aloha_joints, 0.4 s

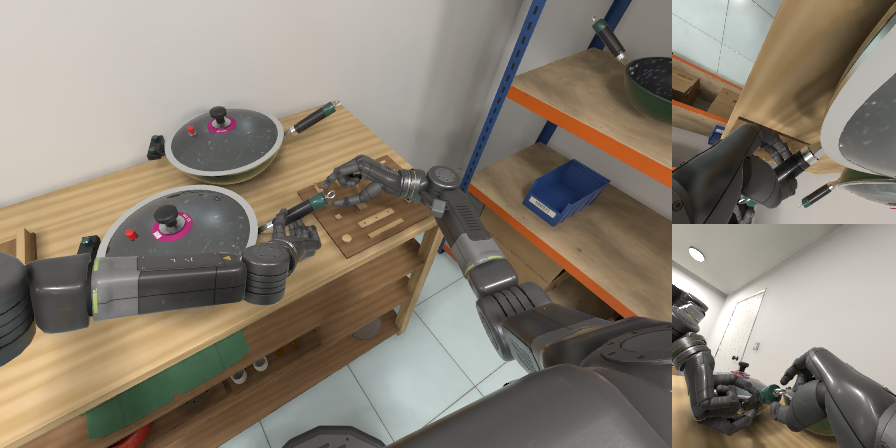R joints 24 24 0 65 120 -77 -71, 513 -207 154, 15 88 -45, 44 35 83, 15, tips 15 26 124, 15 69 125, 7 44 74, -10 40 66, -21 39 59. L joints 75 8 -112 92 8 -51 -53, 520 -111 107, 97 -25 -2, 13 44 89, 24, tips 15 -27 124, 24 -66 126, 6 -66 125, -10 -43 55, -22 -42 51. Torso joints 385. Base. Head -22 50. Camera 64 -31 633, 59 -24 -77, -38 -93 0
[1.313, 0.136, -1.960, 1.607, 0.146, -0.882, -0.921, 0.25, 0.015, -0.027, 0.124, 0.024, -0.066, 0.126, 0.006, -0.066, 0.125, -0.010, -0.043, 0.055, -0.022, -0.042, 0.051, 0.427, 0.426, -0.004, 1.136, 2.096, -1.341, -1.235, 0.16, 0.015, 0.026, 0.124, 0.015, 0.069, 0.125, 0.007, 0.044, 0.074, -0.010, 0.040, 0.066, -0.021, 0.039, 0.059, 0.385, 0.000, 0.000, 0.000, -0.385, 0.871]

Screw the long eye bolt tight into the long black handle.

[1.313, 0.136, -1.960, 1.608, 0.145, -0.882, -0.921, 0.10, 0.016, -0.041, 0.120, 0.023, -0.060, 0.124, 0.006, -0.054, 0.120, -0.010, -0.043, 0.056, -0.021, -0.042, 0.051, 0.426, 0.427, -0.005, 1.138, 2.096, -1.340, -1.234, 0.07, 0.015, 0.032, 0.124, 0.015, 0.064, 0.125, 0.006, 0.044, 0.074, -0.010, 0.040, 0.066, -0.021, 0.039, 0.058, 0.385, 0.000, 0.000, 0.000, -0.385, 0.871]
